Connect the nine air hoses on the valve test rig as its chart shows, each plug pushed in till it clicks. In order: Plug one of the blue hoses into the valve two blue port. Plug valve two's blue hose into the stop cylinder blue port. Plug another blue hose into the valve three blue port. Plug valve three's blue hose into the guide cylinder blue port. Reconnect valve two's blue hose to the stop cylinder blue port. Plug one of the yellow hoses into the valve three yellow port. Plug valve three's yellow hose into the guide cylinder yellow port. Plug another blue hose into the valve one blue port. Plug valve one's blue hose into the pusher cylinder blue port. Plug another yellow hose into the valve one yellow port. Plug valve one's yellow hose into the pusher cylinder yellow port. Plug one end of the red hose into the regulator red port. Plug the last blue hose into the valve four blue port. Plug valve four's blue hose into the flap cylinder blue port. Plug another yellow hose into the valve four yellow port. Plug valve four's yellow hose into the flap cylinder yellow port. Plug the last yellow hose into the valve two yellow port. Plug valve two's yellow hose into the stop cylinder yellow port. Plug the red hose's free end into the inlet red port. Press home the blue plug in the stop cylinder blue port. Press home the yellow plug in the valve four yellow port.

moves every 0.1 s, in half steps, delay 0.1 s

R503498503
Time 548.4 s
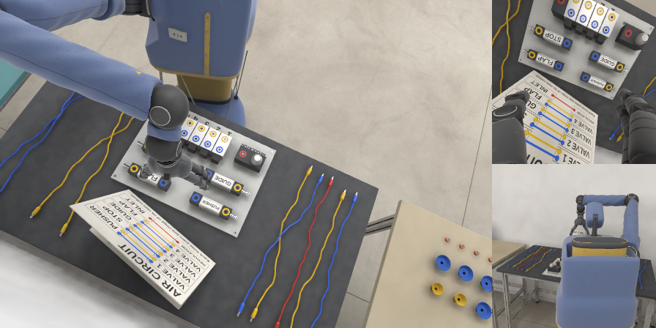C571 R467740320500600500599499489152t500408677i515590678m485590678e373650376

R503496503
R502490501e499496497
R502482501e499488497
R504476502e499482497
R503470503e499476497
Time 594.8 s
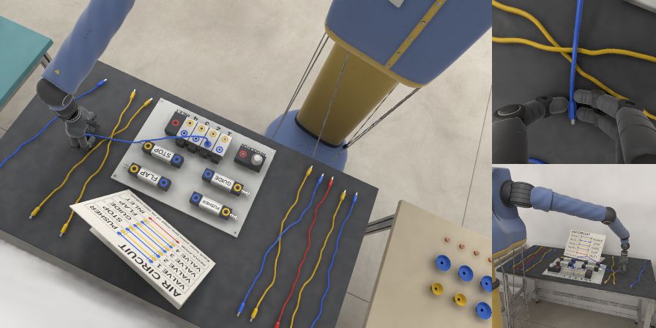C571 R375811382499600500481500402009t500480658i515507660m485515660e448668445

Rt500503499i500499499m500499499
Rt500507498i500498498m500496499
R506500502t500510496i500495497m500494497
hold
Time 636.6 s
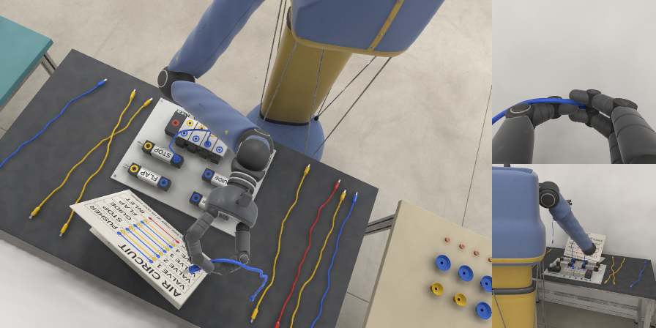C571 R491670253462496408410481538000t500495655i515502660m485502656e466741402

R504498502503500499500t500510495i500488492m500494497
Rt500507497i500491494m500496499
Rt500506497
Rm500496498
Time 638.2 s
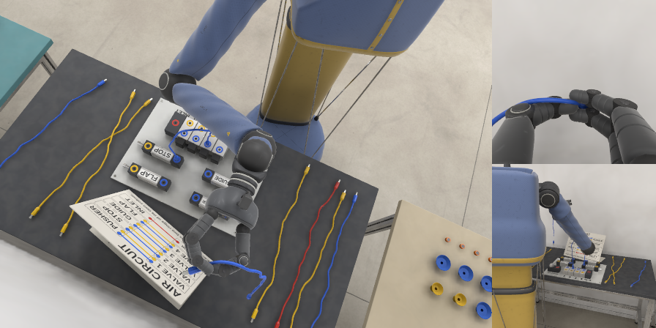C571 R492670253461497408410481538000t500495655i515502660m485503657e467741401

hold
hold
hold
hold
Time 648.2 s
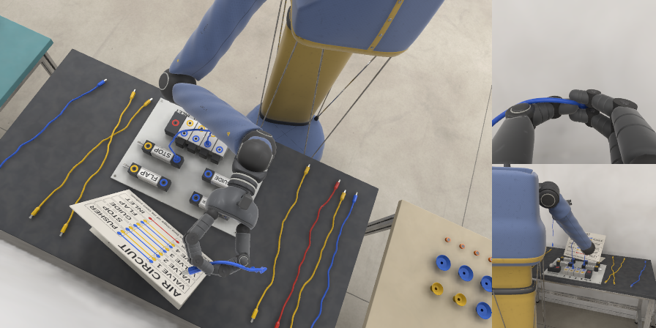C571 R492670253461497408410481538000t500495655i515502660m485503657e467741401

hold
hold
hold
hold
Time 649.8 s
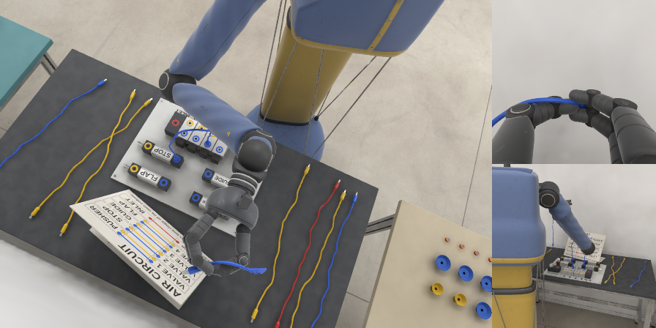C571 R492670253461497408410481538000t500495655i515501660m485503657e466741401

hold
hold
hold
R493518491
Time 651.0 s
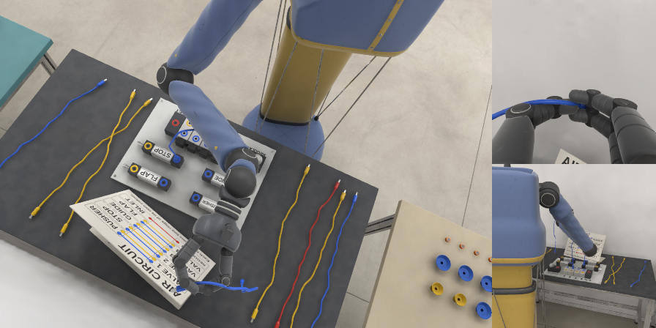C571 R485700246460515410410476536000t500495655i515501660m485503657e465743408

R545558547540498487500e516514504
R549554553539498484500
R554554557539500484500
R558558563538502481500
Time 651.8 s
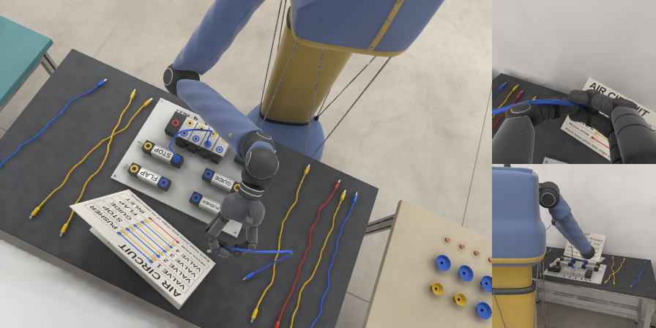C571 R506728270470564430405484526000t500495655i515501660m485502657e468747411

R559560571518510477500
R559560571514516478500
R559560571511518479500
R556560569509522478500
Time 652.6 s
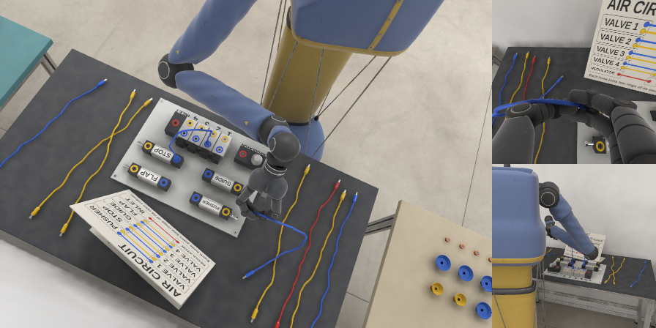C571 R529755299478583448414509550000t500495655i515501660m485502657e464746419

R552554557512532477500
R551554554512532477500
R549554553515530476500
R548550551514530478500
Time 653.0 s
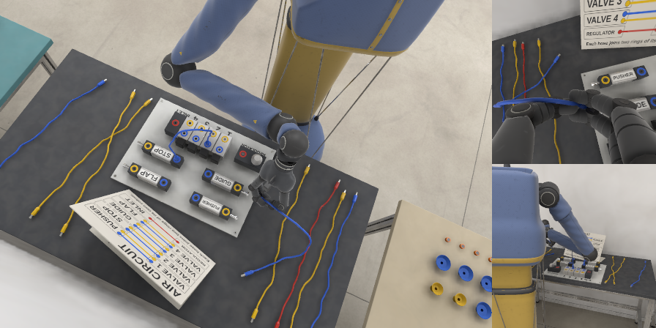C571 R539768311482590460430516569000t500495655i515501659m485502657e469750421

R546548550514532478500
R544546549515532480500
R543548548516530478500
R543550546516530478500
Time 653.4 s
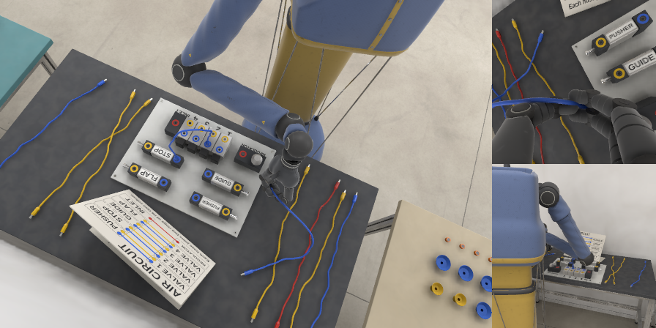C571 R548779321489596473450518584000t500495655i515501659m485503657e478757426

R543550546515532480500
R543548546513532479500
R543550546513530479500e553532544
R539546542511526483500e548526542
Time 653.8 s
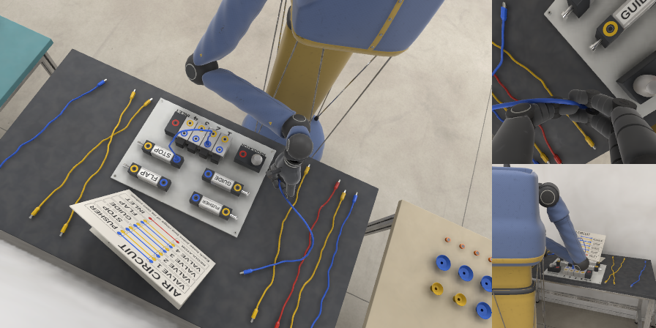C571 R557790331500599484473516595000t500495655i515501659m485503657e489764435

R533536536510522487500
R525526528509518489500
R519520521506514492500
R512510512
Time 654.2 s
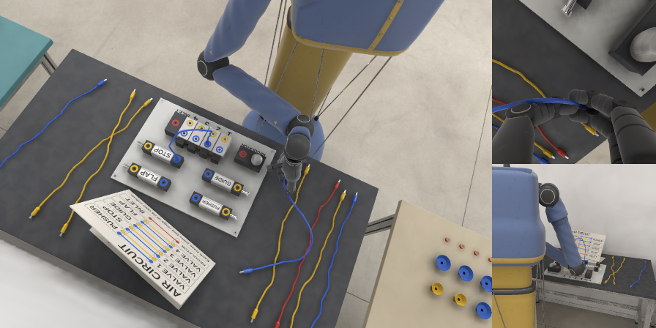C571 R563798338508599490489511599000t500495655i515501659m485503657e497768442

hold
hold
hold
hold
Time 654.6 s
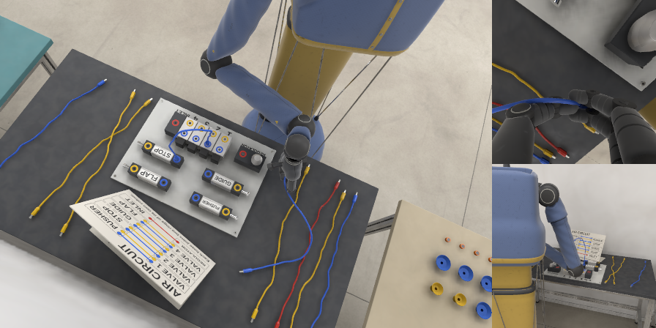C571 R564799339509599490491511599000t500495655i515501659m485502657e497768442

hold
R500498500
hold
R501498503
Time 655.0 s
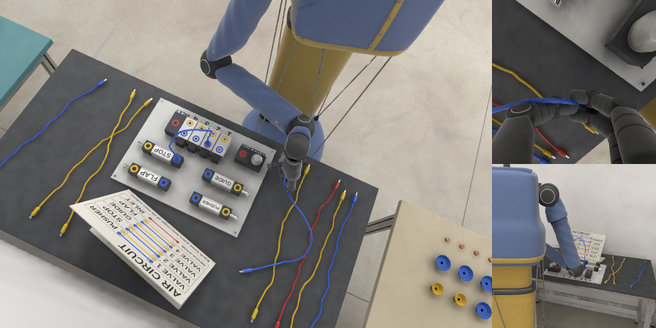C571 R564799338509599490491511599000t500495655i515501659m485502657e497768442

hold
hold
R502506501
R502514501
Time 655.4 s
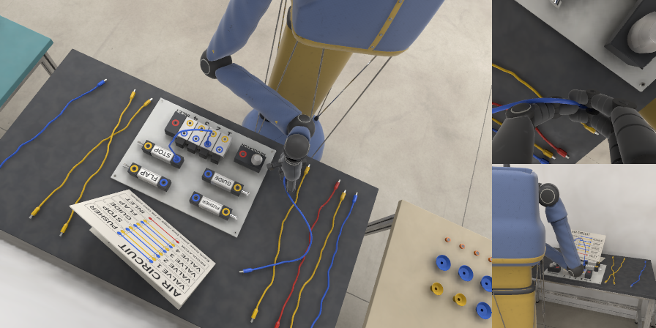C571 R564799339509599490491511599000t500495655i515501659m485502657e497768443

R504516502
R502512501i500489492
R502506501t500502497i500498496m500501499
Rt500486503i500517500m500515502
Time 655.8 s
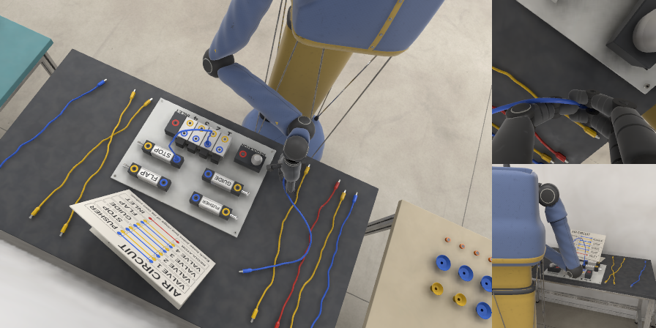C571 R564802339509599490491511599000t500495655i515501659m485503657e500769445

Rt500476505i500525502m500521503
Rt500474506i500524502m500526504
Rt500478503i500521500m500521502
Rt500490500i500518498m500517500
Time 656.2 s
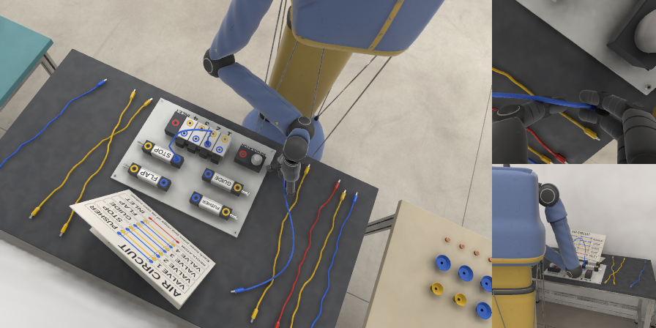C571 R564803339509599490491511599031t500471660i515524661m485525660e500769445

Rt500497500i500515499m500511500
Rt500499502i500497500m500497500
Rt500505500i500486498m500487498
Rt500512497i500480496m500482496
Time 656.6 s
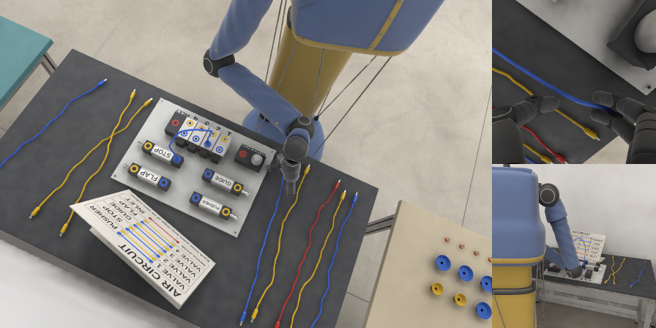C571 R564802339509599490491511599048t500464661i515535660m485535660e500769445

Rt500515495i500483495m500484495
Rt500511493i500487497m500488497
Rt500494501i500510504m500510504
Rt500488502i500518505m500518505
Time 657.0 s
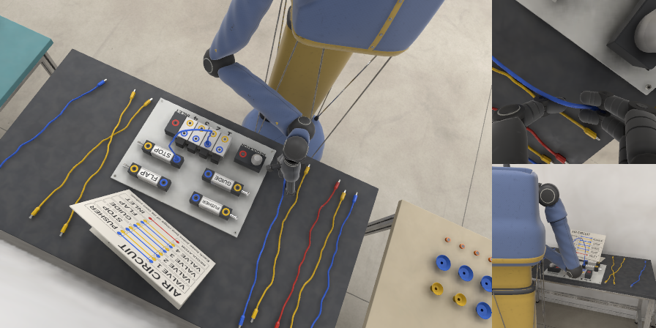C571 R564802339509599490491511599014t500479655i515516656m485516655e500769445

Rt500489503i500521504m500520505
Ri500514501m500514502
hold
Rm500503500
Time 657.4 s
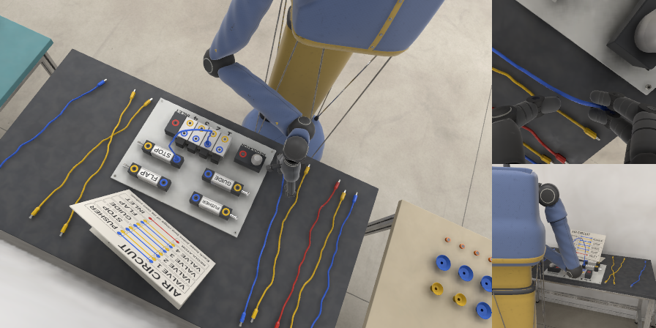C571 R564802339509599490491511599048t500467658i515538661m485538661e500769445

Ri500500501m500499500
Rt500496502i500503503m500503503
R502494501t500493506i500505506m500505506
R502488501i500505506m500504506
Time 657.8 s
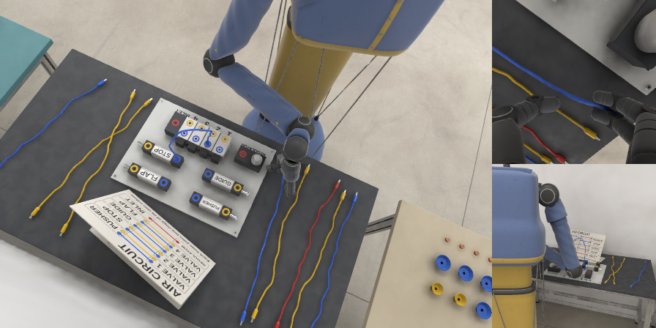C571 R564802339509599490491511599054t500465660i515541663m485541663e500769445

R501482503i500502505m500501505
R501478503i500499502
R502472501i500497501m500497501
R504466502i500496500m500496500
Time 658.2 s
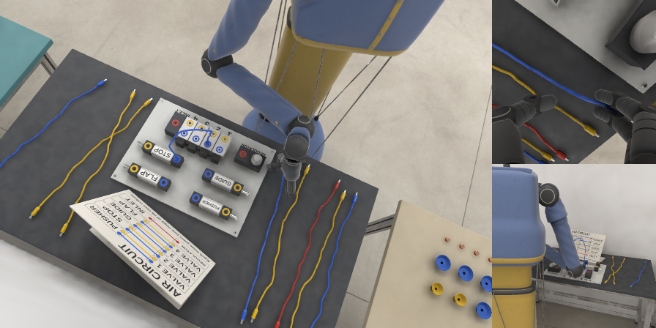C571 R564799339509599490491511599062t500460665i515544669m485544669e497768442

R503462503i500496499m500496499
R501460503i500496499m500496499
R502472501i500497498m500497498
hold
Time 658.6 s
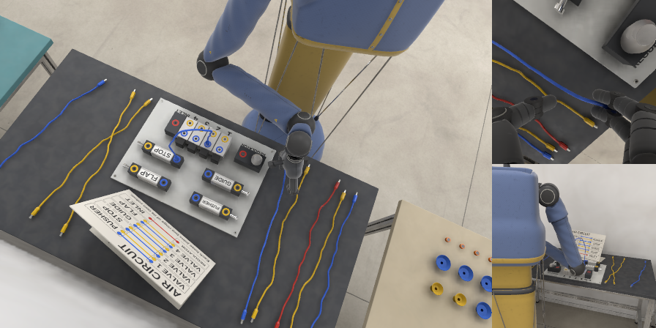C571 R564792339508599490491511599057t500460665i515539668m485539668e493766439

Ri500498498m500498498
Ri500499498m500499499
hold
hold
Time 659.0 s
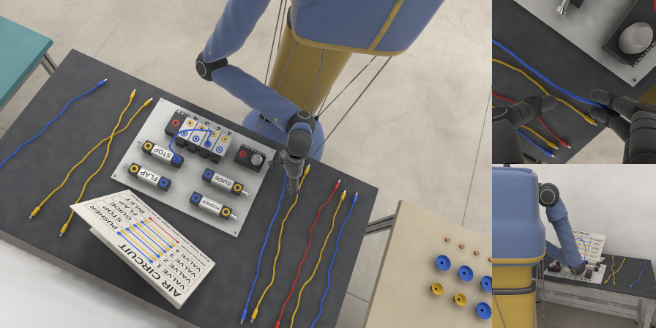C571 R564791339509599490491511599055t500460664i515537666m485537666e493766439

Ri500501500m500501500
hold
R503502499i500501500
R500514494i500501500m500501500
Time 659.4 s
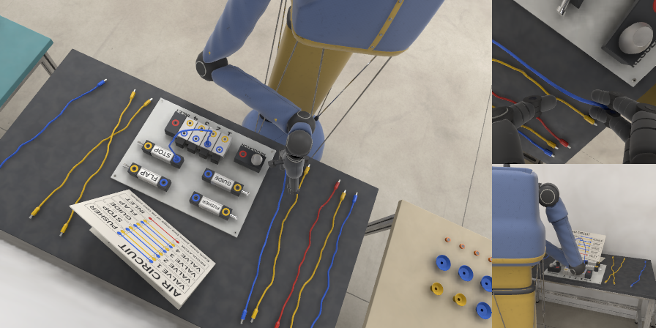C571 R564791338509599490491511599056t500460664i515538666m485538666e493766439

R498522490
R498526488
R499526487
R497526486e520508504
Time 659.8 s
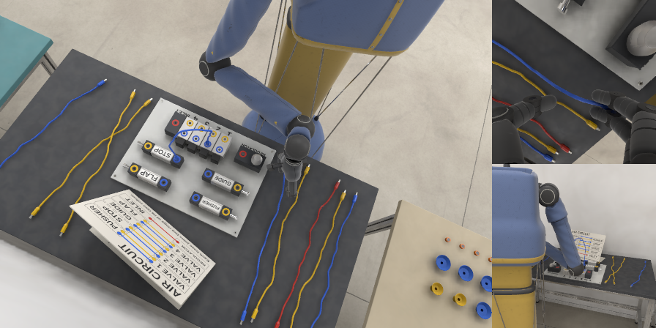C571 R563797336509599490491510599057t500460665i515539666m485539666e498768440

R498520490
R502510496
hold
hold
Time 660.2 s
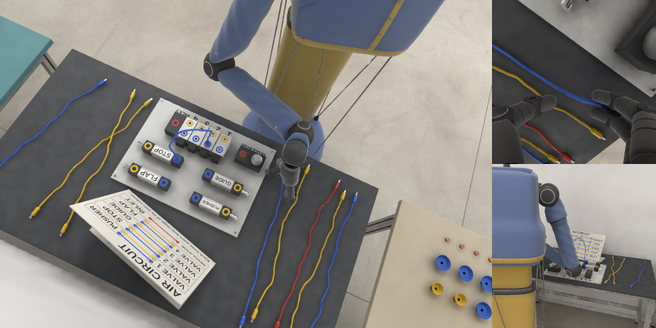C571 R563800334509599490491511599057t500460665i515539666m485539666e500769441

hold
hold
Rt500506503i500498501m500500503
Rt500527510i500497512m500495511
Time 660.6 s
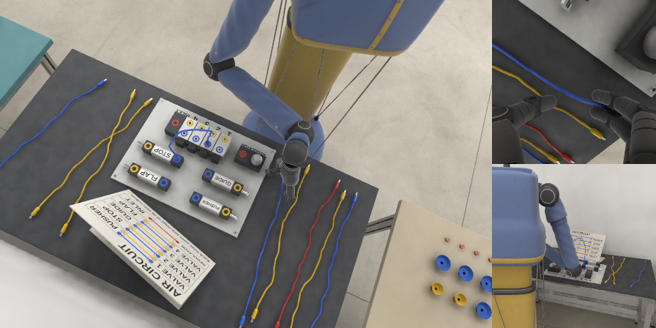C571 R563800334509599490491511599056t500461665i515539666m485539667e500769441

Rt500549510i500482520m500487520
Rt500566498i500478520m500475519
Rt500564483i500477510
Rt500544481i500483502m500484503
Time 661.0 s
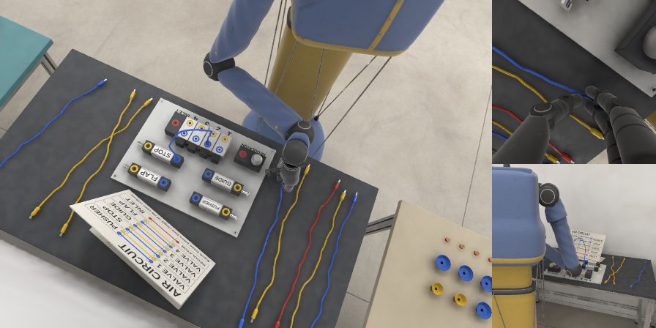C571 R563800334509599490491511599000t500520675i515529690m485526690e500769441

Rt500523487i500487499m500491500
Rt500517489i500483497m500488498
Rt500507494i500477487m500474487
Rt500490501i500478466m500472466
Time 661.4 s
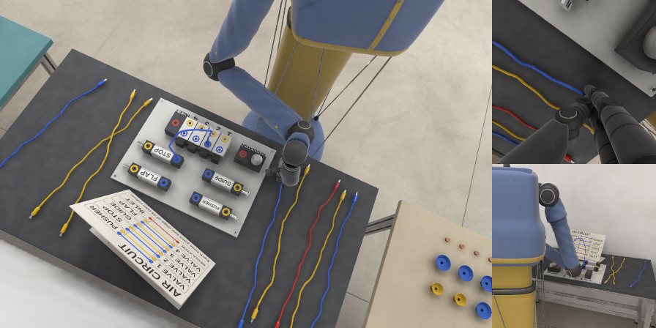C571 R563800334509599490491511599000t500524675i515527690m485528690e500769441

Rt500482502i500481447m500483448
Rt500479504i500482450m500489451
Rt500477510i500478456m500491465
R502498501t500480512i500486471m500492474
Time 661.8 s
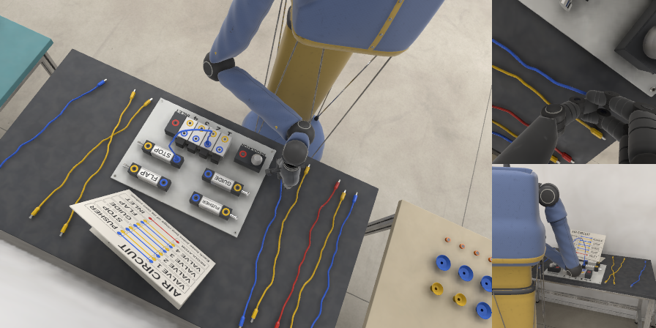C571 R563800334509599490491511599000t500529658i515530656m485522655e500769441

Rt500480514i500487478m500493478
Rt500480515i500488481
R501480503i500486481m500493482
R501454503t500472521i500489486m500493483
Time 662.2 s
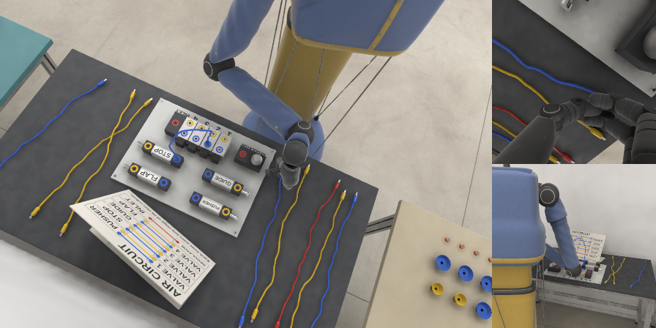C571 R563799334509599490491511599000t500530653i515531650m485523650e499768440

R502450501t500471523i500486483m500494483
R502474501t500471523i500487483m500495483
Rt500470524
Rt500469524i500488483m500496483
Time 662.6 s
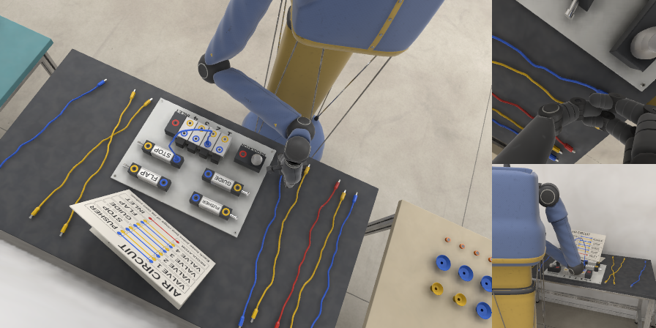C571 R563793334509599490491511599000t500530652i515531649m485523649e495767437

Rt500476518i500493490m500499490
Rt500472521i500494493m500500493
Rt500444533i500507513m500514513
Rt500418536i500537529m500544529
Rt500387525i500558526m500566527
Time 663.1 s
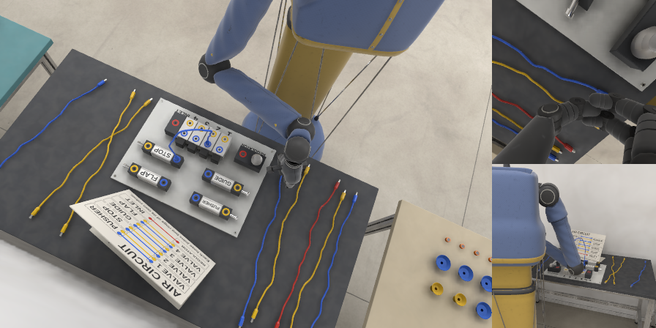C571 R563793334509599490491511599000t500524659i515531657m485520656e496767437

Rt500388513i500555513m500578516
Ri500529500m500540498
Rt500478492m500513497
Rm500502499
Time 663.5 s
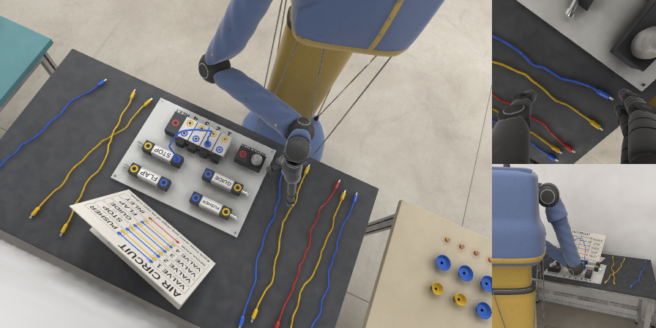C571 R563793334509599490491511599152t500410678i515593678m485593678e496767437

Rt500498500i500499500m500499500
R501496503t500509500i500490500m500490500
R503494503499498502500t500513500i500487500m500487500
R502492505497494501500m500489499
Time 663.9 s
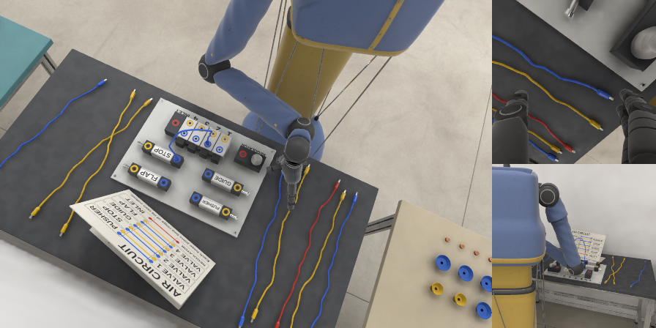C571 R563793334509599490491511599152t500412678i515586679m485587678e495767437

R502492505497490501500t500507499i500490500m500489500
R502494510498486504500t500506500i500489500m500488500
R504494510498484504500t500506500i500489500m500487500
R503494512498480504500t500506500i500489500m500488500
